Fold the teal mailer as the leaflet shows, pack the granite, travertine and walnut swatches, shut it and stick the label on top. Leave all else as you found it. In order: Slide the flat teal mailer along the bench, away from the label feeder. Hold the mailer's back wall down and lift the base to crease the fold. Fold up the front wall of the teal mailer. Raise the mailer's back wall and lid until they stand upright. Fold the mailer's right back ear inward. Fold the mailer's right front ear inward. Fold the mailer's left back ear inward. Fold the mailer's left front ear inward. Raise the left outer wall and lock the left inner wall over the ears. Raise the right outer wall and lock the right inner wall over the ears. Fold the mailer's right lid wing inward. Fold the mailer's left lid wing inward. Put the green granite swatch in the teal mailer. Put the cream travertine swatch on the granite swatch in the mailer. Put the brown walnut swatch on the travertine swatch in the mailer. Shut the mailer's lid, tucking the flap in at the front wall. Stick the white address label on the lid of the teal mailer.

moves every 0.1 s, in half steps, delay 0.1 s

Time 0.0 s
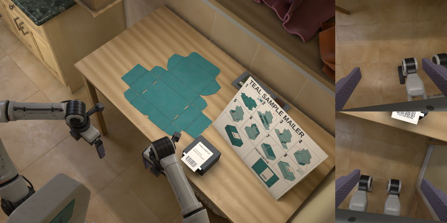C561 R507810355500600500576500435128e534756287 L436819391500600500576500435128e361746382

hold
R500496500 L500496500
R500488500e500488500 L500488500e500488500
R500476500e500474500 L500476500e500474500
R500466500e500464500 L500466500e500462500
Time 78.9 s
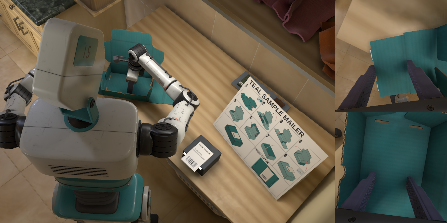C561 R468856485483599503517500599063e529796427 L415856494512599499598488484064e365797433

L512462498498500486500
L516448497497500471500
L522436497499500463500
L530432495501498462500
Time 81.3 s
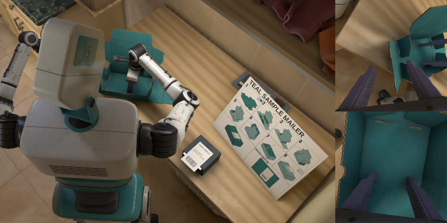C561 R468856485483598503517500599063e529796427 L412832495563577507577438487063e348800422

L483536505499500496474
L471570507498500494500
L501576502
L544556494499500498500
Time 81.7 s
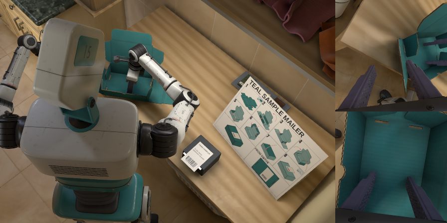C561 R468856485483598503517500599063e529797427 L408839496565576506576436487063e348802420

L577518486
L581476485
L577466486
L575472487
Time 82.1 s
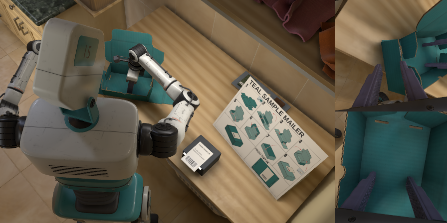C561 R468856485483598503517500599063e529796427 L420842494566575506575435487037e353805420

L575486487
L572498488
L544502494
L518506498
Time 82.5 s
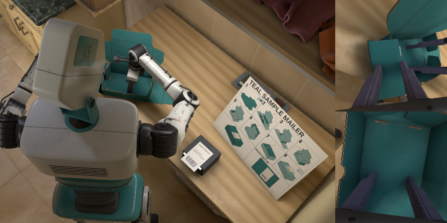C561 R468856485483598503517500599063e529796427 L435837491565575507576436487037e359807422

hold
hold
hold
hold
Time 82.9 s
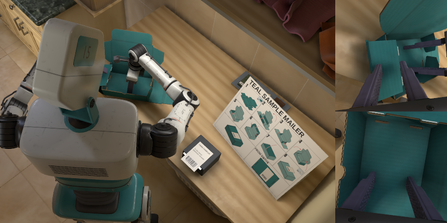C561 R468856485483598503517500599063e529796427 L437837491565576507576436487037e360807423

hold
L513522500500500500500
L521534500
L525538500501500504500
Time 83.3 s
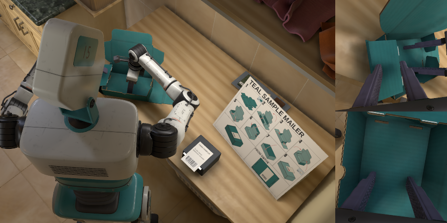C561 R468856485483598503517500599063e529796427 L437837491565576507576436487037e360807423

L526542502501500510500
L525544507501502523500
L521544514501502531500
L517546522503502535500
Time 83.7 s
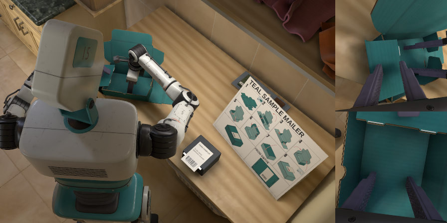C561 R468856485483598503517499599063e529796427 L441838490557582507582444486035e364805426

L512548525505502536500
L510550526505500534500
L510552526506500532500
L512558525506500532500
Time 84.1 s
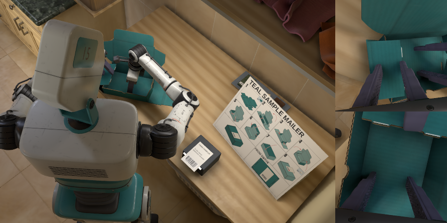C561 R468856485483598503516500599063e529796427 L443840493530595507595472484037e376796437

R500514500 L507566529505500530500
R500508506 L501508508497500499500
L500508506498498494500
R502506508
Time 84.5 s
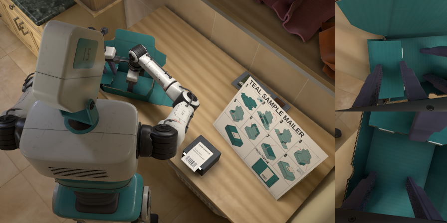C561 R468856484482598503516500599063e529796427 L444840494517598505597484483038e382793439

hold
hold
hold
R502516499 L491494505507506487500
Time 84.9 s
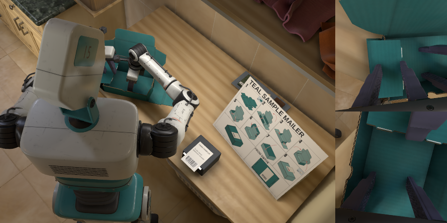C561 R468856485483598503517500599063e529796427 L444840495517598506597484483038e382793439

R502522499 L479478507512512477500
R502524499 L464470511507510470500
L454476514499506469500
L445488517494504468500
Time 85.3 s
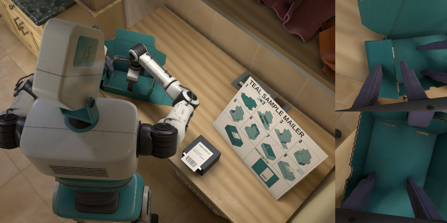C561 R468856485482598503517500599063e529796427 L440836495531595510593472476037e372796436

L437500520492502469500
L431518522490500469500
L432536524490500469500
L441556521491500471500
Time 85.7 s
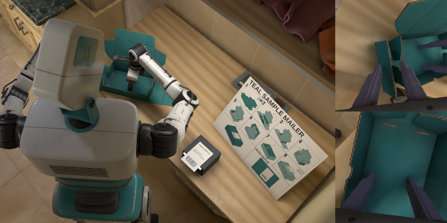C561 R468856485483598503517500599063e529796427 L427835499552585505583450477037e361799431

L455566516493500477500
L475546508496498489500
L493518504
L501504502500500500500
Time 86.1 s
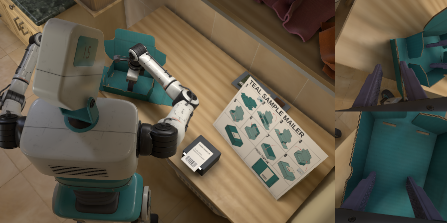C561 R468856485483598503517500599063e528796427 L417846502566575501573435480037e359801428

hold
hold
L493494504
L484484503
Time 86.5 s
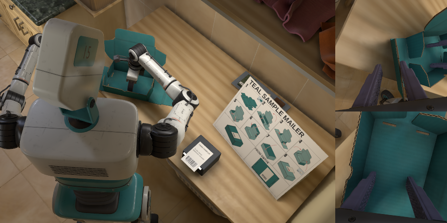C561 R468856485483598503517500599063e528796427 L417846501566575501573435480037e358801428

L476476503
L475476502
L484484503
hold
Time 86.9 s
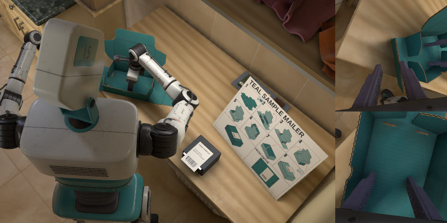C561 R468856485483598503517500599063e528796427 L412841502566575501573435480037e356799428

hold
hold
hold
L487506506
L478514509
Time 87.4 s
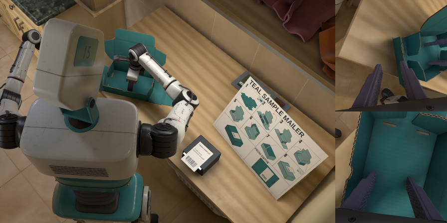C561 R468856485483598503517500599063e528796427 L412840502566575501573435480037e356799428

L492536509
L519558507
L532558501
L530544497
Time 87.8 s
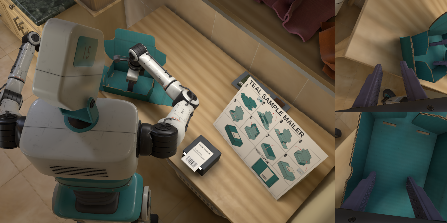C561 R468856485483598503517500599063e528796427 L412849503567575500573435480037e359800428

L526526496
L525510494
L537494490
L547476489
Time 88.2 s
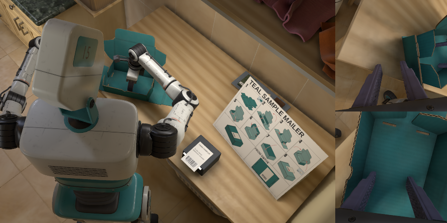C561 R468856485483598503517500599063e528796427 L415852502566575501574436480038e360802427

L546464492
L545466490
L549474489
L551482488
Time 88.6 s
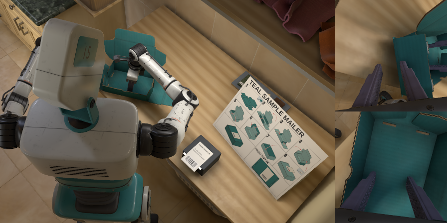C561 R468856485483598503517500599063e528796427 L427845499566575501574435480037e362803427

L553492488
L550498486
L531502492500500500500e506502500
L512504498
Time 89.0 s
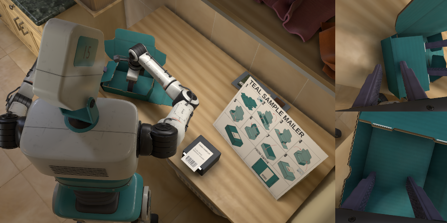C561 R468856485483598503517500599063e528796427 L436842496566575501574435480037e365805427

hold
hold
L515504500
L526504496501500502500
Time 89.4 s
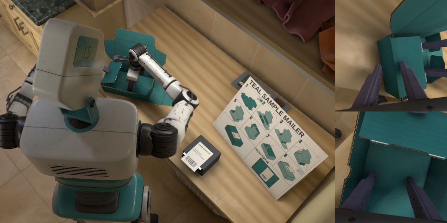C561 R468856485483598503517500599063e528796427 L438842496566575501574435480037e366805427

L529508497500500506500
L521512500502500512500
L515512508505500522500
L511510513506502532500
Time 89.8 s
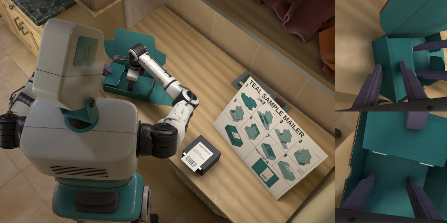C561 R468856485483598503517500599063e528796427 L443843495561579502578441479038e369804429

L508510518506502538500
L508512518506502538500
R502524499 L505516517507500536500
L505518517506500534500
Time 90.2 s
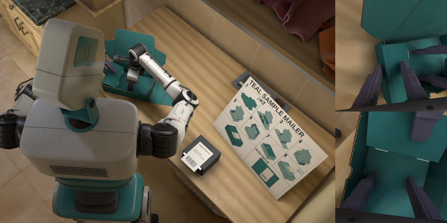C561 R468856485483598503517500599063e528796427 L445844497541591504589461476038e375799435

L504522518505500534500
R503522501500502500500 L504524518505500534500
R509506503500510500500 L505528515506500532500
R519484507500518500500 L502526514507500527500
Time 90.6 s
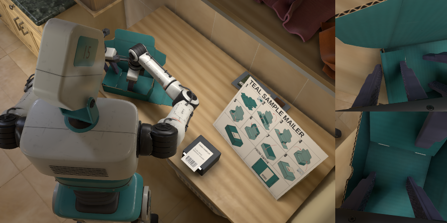C561 R468856485483598503517500599063e528796427 L446848500517598508596486474038e386793440

R530448503500516500500 L501516510504500518500
R532416494502506499500
R550426486498500494500 L500500500502500499497
R570448482497500490500 L500500500502500499509
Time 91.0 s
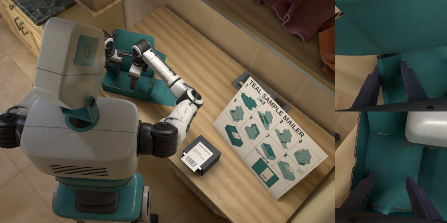C561 R474846486484599505526499597063e533794427 L446852503503599510597500474038e393790441

R589470476495500485500 L500500500500500500500
R593484475495500483500
R558506484496500489500 L500502500
R519522494 L500502500500500500490
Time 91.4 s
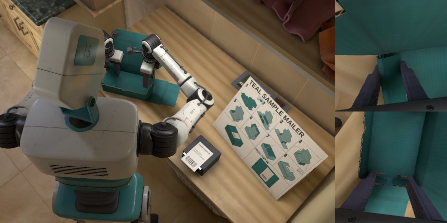C561 R493838481494600502526499597063e544789423 L447851502504599511597499474038e392790441

R502526499
R500522500
hold
hold
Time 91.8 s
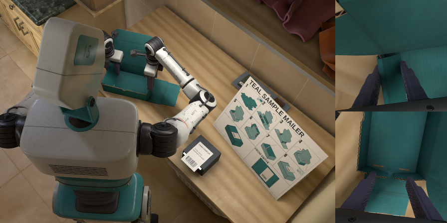C561 R494842481495600502526499597063e544790423 L447851502504599511597499474037e392790441

L504502499500500500509
hold
hold
hold
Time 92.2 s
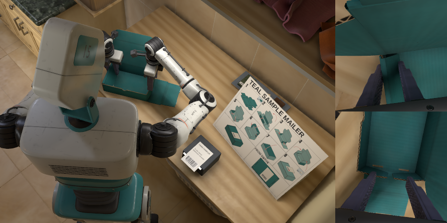C561 R494842480495600502526499597063e544790423 L447851502503599511597499474038e393790441

hold
R497516499498502501484
R496520499
R496522499 L499502503
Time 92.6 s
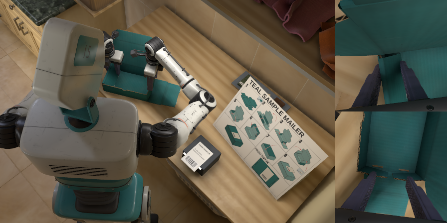C561 R494842481495600502526499596062e544790423 L447851502504599511597499474038e393790441

R497524499498502501500
hold
hold
hold
hold
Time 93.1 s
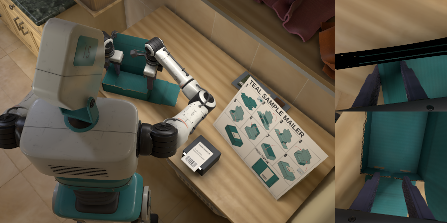C561 R493843480494600501527500596047e544791423 L447851502503599511597499474038e393790441

R501516502501500497504 L494510506500502500493
L488516510
L485514511
L488508508
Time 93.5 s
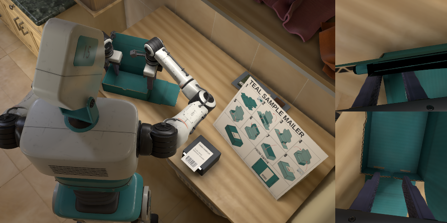C561 R493842481495600502526500596049e544791423 L445853503504599511596499473031e392790441

L489502506501500502493
L489500506
R501518497497502499500 L491498505501500502493
L493496504
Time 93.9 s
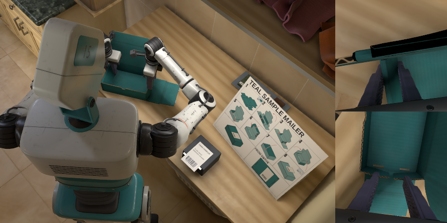C561 R493842481495600502527499596051e544791423 L444853504505599511596498473025e391791441

R501516497 L495496504
R501516497 L495496504
L495498504501500504493
hold
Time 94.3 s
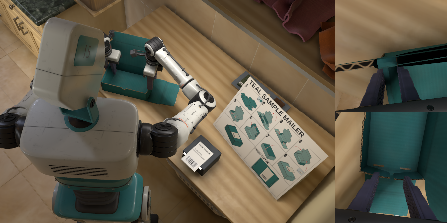C561 R493842481495600502527500596050e544791423 L444852504504599510596498474022e391790441

hold
L497502503501500502500
L497500503501500502490
L497498503501500502490
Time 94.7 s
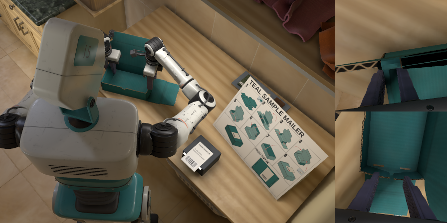C561 R493842481495600502527500596050e544791423 L444852504504599510597498474019e391790441

L499498503501502502490
L499498503501502502491
L501496502501502502492
L501496502501502502492
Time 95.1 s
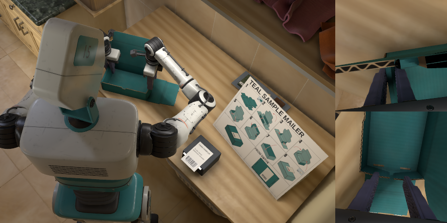C561 R493842481495600502527500596050e544791423 L443851504504599510597499474014e391790441

L503496501503500501493
L504500501502500499495
L506504500499502498495
L506506500499502498495
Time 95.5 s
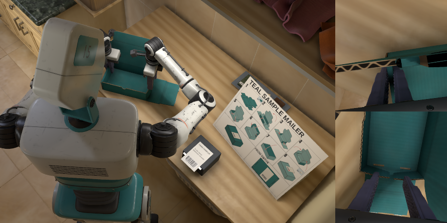C561 R494842481495600502527500596050e544791423 L443851504502599511597501474009e391790441

hold
hold
hold
L506506498
R499516498500498500500 L506510498
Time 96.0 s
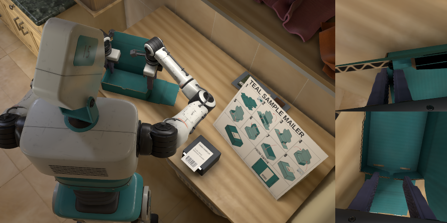C561 R493842481495600502527500596050e544791423 L443852504502599511597501474009e391789441

R499516496500494500500 L501508489499496498500
R498516494499490498500 L495506478499492498500
R496516495499488498500 L492504475500488500500
R494516495498488501500 L492502475499490498500
